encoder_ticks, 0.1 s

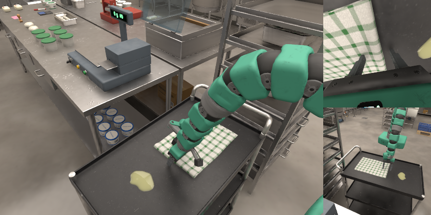R joints -9 14 -5 28 24 3 -12, 585 98 868, 31 2 -95, -6 100 0, 69. Torso joints 358. Camera 213 500 1578, 59 -51 -63, -65 -76 0
1949,2204,1996,2372,2325,2077,1915,69,358

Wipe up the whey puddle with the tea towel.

1950,2204,1997,2372,2324,2076,1914,58,358
